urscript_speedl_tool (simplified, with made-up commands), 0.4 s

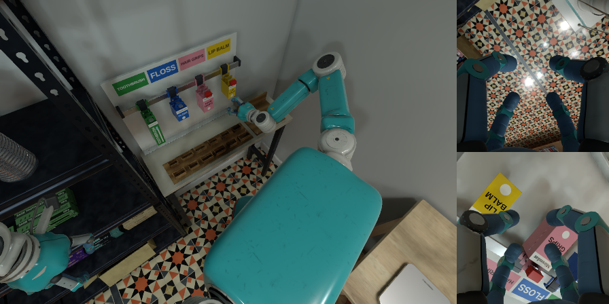R 40 738 695, -54 38 75, -81 0 -58, 41, tips 0 -27 123, 27 0 123, 0 28 123, -27 0 123. L -289 460 26, -1 100 0, 66 0 75, 48, tips 0 31 123, 30 0 124, 0 -30 124, -30 0 124. Base. Camera 976, 1 86 52, 100 -1 0

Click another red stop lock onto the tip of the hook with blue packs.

right: speedl(in_tool([0.126, -0.153, 0.006, 0.00, 0.72, -0.03]), a=5)
right: rq_move(172)
right: set_thumb([0.000, 0.000, 0.000])
right: set_index([0.000, 0.000, 0.000])
right: set_middle([0.000, 0.000, 0.000])
right: set_ring([0.000, 0.000, 0.000])
left: speedl(in_tool([0.000, 0.000, 0.000, 0.00, 0.00, 0.00]), a=5)
left: rq_move(158)
left: set_thumb([0.000, 0.000, 0.000])
left: set_index([0.000, 0.000, 0.000])
left: set_middle([0.000, 0.000, 0.000])
left: set_ring([0.000, 0.000, 0.000])
set_base([0.000, 0.000, 0.000])
